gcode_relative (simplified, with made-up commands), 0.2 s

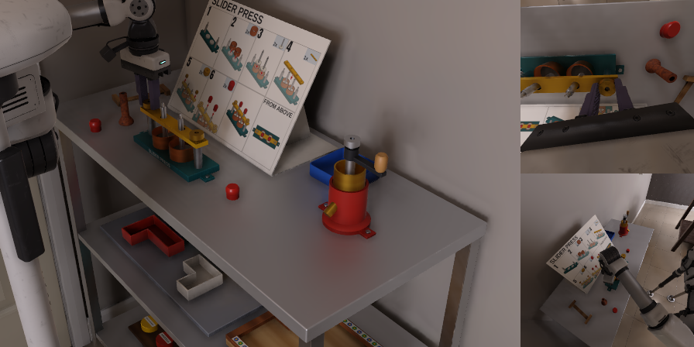R 640 113 96, 0 -1 -100, 6 100 -1, 27. Base. Camera -301 -924 745, 68 52 -52, 61 -79 -1

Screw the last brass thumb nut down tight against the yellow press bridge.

G91 G1 X0.0 Y0.0 Z0.0 A0.0 B0.1 C0.1 S40.1
